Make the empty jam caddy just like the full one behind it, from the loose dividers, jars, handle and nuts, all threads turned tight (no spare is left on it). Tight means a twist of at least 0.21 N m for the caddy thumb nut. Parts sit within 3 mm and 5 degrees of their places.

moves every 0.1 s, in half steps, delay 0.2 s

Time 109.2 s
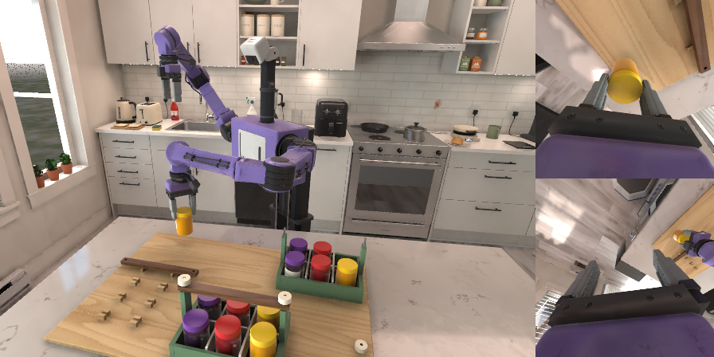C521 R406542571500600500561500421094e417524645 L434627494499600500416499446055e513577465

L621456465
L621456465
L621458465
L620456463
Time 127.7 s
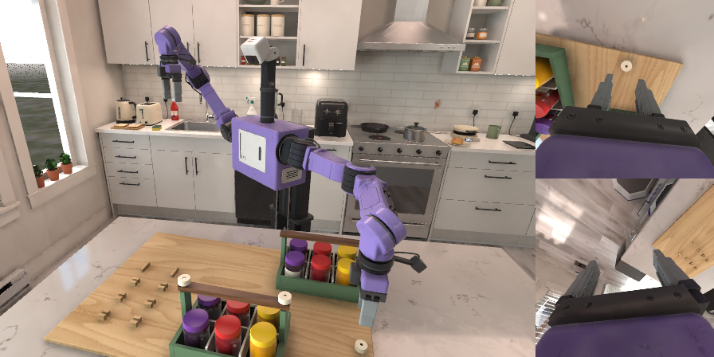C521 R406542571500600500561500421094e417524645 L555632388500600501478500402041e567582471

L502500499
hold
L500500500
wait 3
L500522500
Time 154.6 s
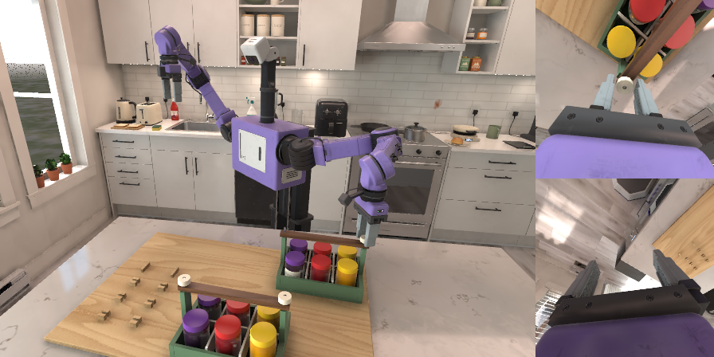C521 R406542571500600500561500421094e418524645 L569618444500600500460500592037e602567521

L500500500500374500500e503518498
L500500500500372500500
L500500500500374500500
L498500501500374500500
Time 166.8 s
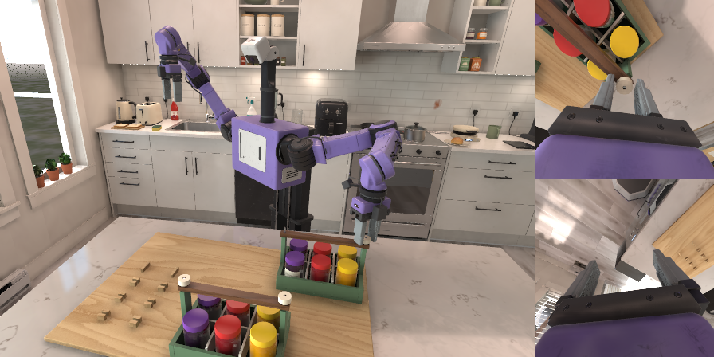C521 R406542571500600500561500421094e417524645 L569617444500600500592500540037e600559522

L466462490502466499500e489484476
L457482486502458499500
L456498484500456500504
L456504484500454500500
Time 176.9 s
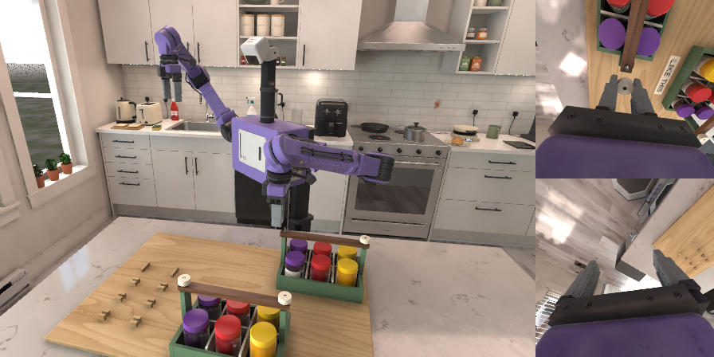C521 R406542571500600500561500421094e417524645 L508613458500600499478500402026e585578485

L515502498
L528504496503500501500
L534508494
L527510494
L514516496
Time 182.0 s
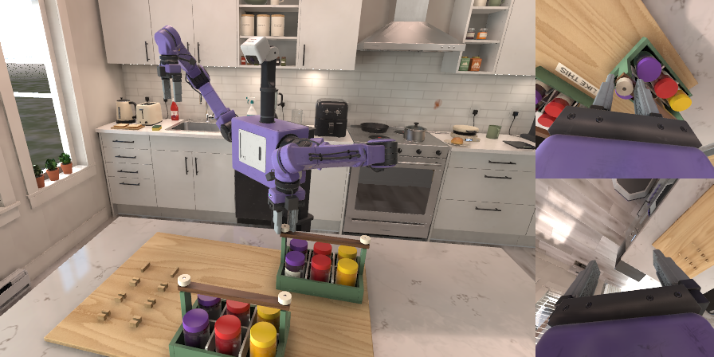C521 R406542571500600500561500421094e417524645 L514619456500600500585500553036e590569492

L500500500499366498500
L500500500499366498500e501510497
L500500500500366500500
L500500500500366500500
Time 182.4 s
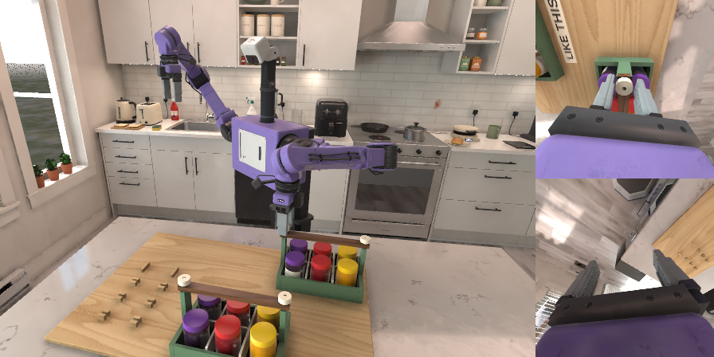C521 R406542571500600500561500421094e417524645 L514619457500600500518500598036e590571491

L500498500500366500500
L500500500500366500500e498510497
L500500500500366500500
L500500500500366500500
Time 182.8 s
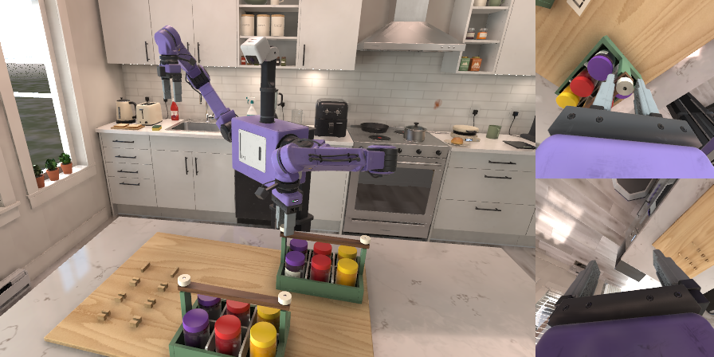C521 R406542571500600500561500421094e417524645 L514619457500600500440500580036e590573491

L498498501500368500500
L498500501499368498500e497508495
L500500500499366498500
L500500500500366500500
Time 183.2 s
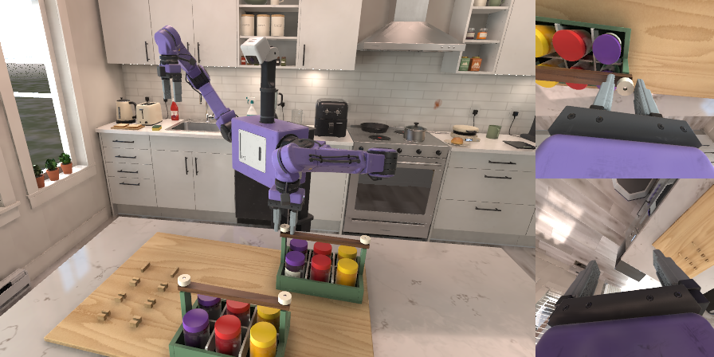C521 R406542571500600500561500421094e418524645 L514619457500600500400500510036e590575490

L500500500500366500500
L500500500500366500500e498510497
L500500500500366500500
L500500500500366500500
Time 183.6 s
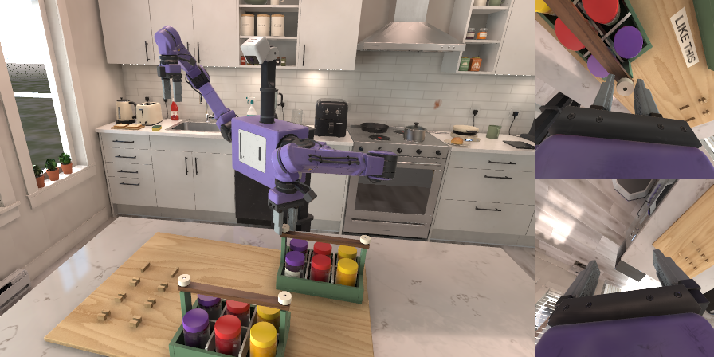C521 R406542571500600500561500421094e418524645 L514619456500600500426500433036e589578490

L500500500500366500500
L500500500502366499500e497512495
L500500500502366499500
L501500502500374500500
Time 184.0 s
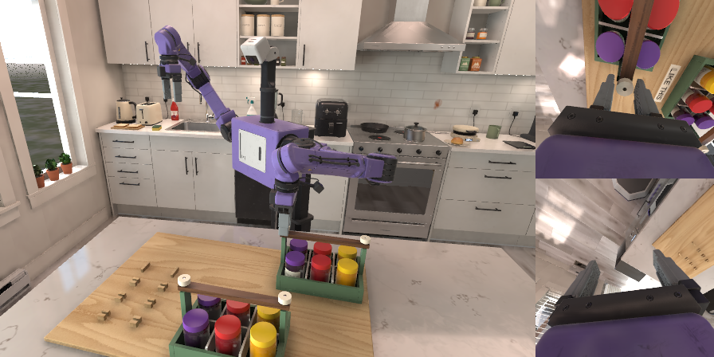C521 R406542571500600500561500421094e417524645 L514619456500600500500500400036e589580489

L501500502500410500500
L501500502500458500481
L500500500500526500500e502490503
L500500500500582500500
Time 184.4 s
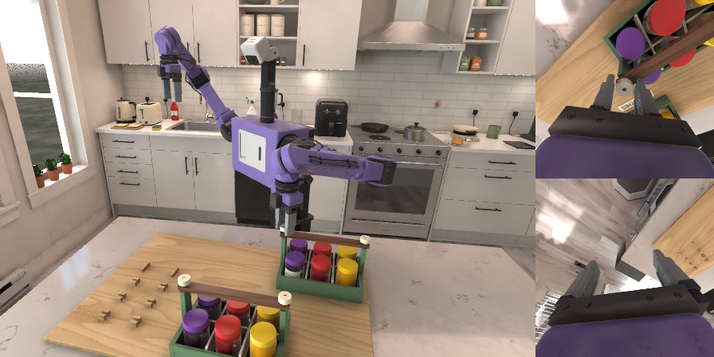C521 R406542571500600500561500421094e417524645 L514619457500600500556500417032e589582489

L500500500500618500500
L500500500500628500500
L498500501500630500500
L498500501500630500500e502484503
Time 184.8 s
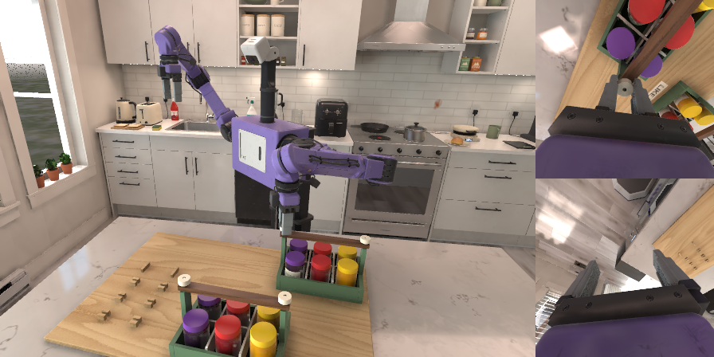C521 R406542571500600500561500421094e417524645 L514619456500600500499500400027e589580489

L498500501500632500500
L499500503500632500500
L499500503500630500500
L499500503500630500500
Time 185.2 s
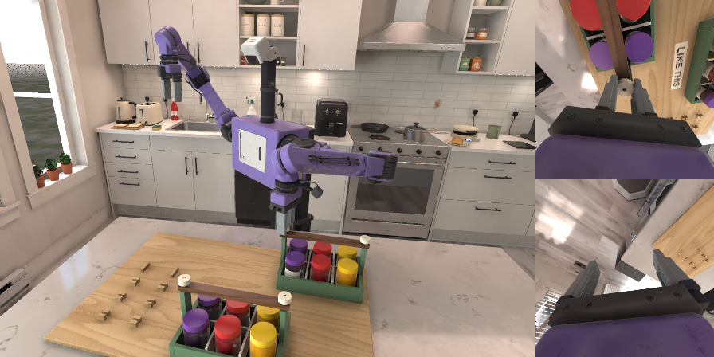C521 R406542571500600500561500421094e417524645 L514619456500600500427500432027e589577490

L499500503500630500500e503484505
L499498503500630500500
L501498502500630500500
L502498503500630500500
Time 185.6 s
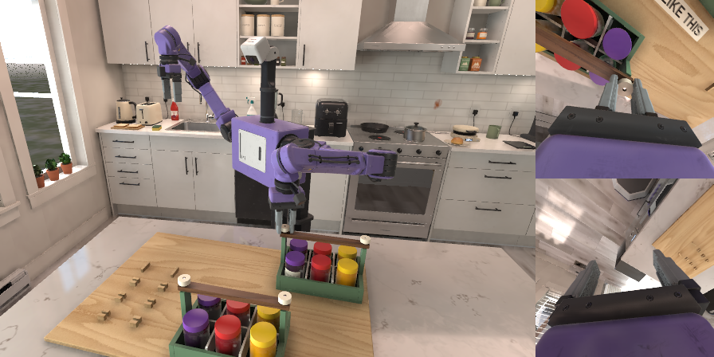C521 R406542571500600500561500421094e417524645 L513619456500600500400500505027e589575490

L502498503500630500500
L502498503500630500500e500484504
L502498503500630500500
L504498502500630500500
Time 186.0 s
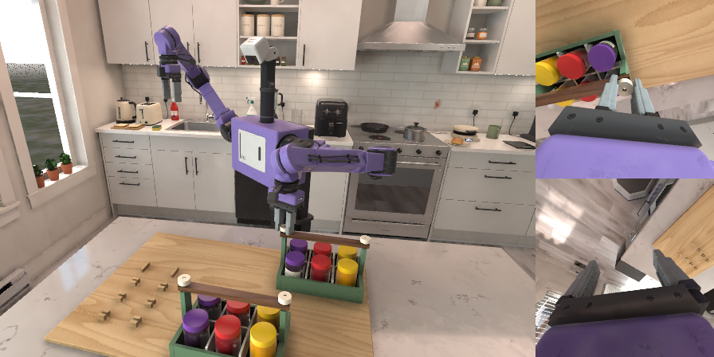C521 R406542571500600500561500421094e417524645 L513619456500600500435500576027e590573491

L503498501500630500500e500486504
L503498501500630500500
L503498501500630500500
L503498501500630500500e498484504
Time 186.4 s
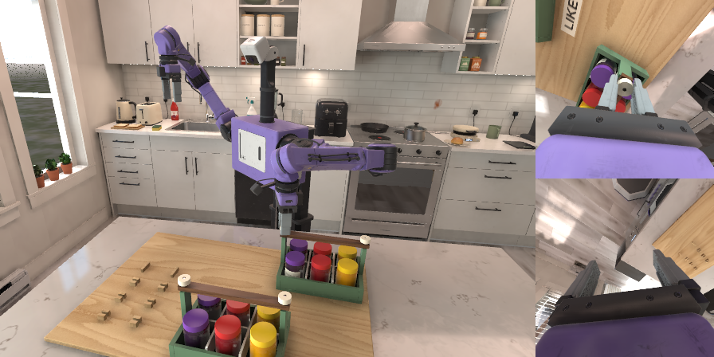C521 R406542571500600500561500421094e417524645 L513619457500600500509500600027e590571491

L503498501500630500500
L503498501500630500500
L502498499500632500500e499488503
L502498499500630500500
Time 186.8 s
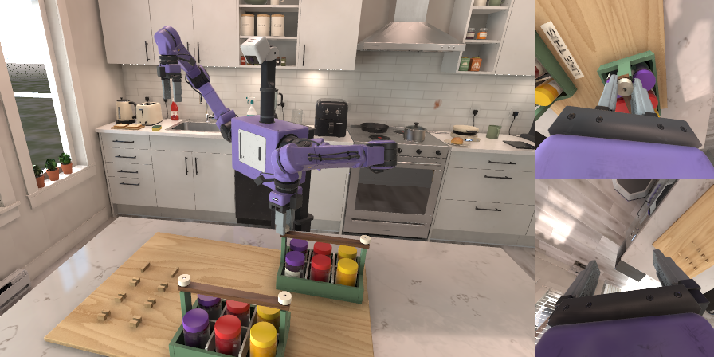C521 R406542571500600500561500421094e418524645 L513619457500600500578500562027e590569492

L502498499500630500500e498482504
L502498499500622500500
L502498499500586500500
L502498499500544500500
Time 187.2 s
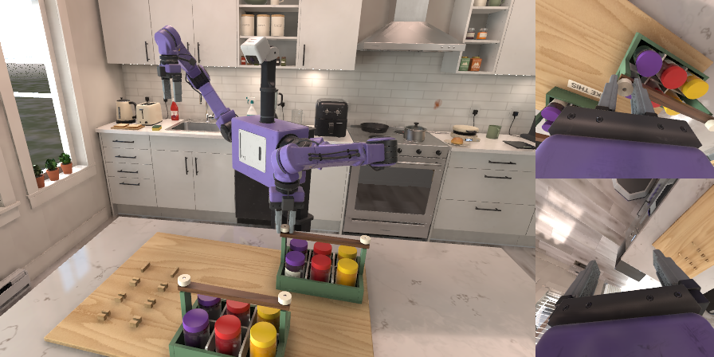C521 R406542571500600500561500421094e417524645 L514619457500600500599500487027e589566493

hold
hold
hold
L501498497500454500510
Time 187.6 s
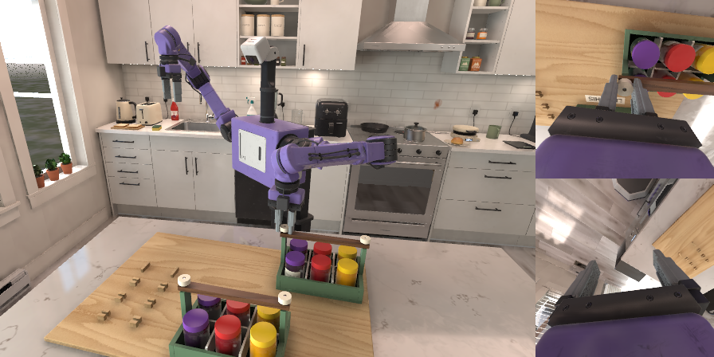C521 R406542571500600500561500421094e417524645 L514619457500600500595500468027e589566493

L501498497500410500500e502506499
L500498500500378500500
L499500503500372500500
L499500503500370500500
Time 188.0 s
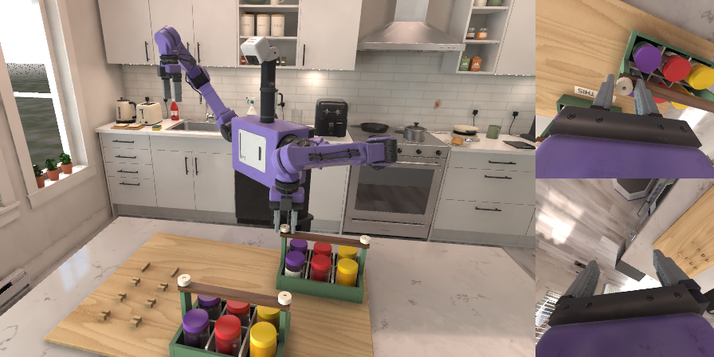C521 R406542571500600500561500421094e417524645 L514619456500600500599500511037e589567493

L500500500500370500500e501510497
L500500500500370500500
L500500500500370500500
L500500500500370500500
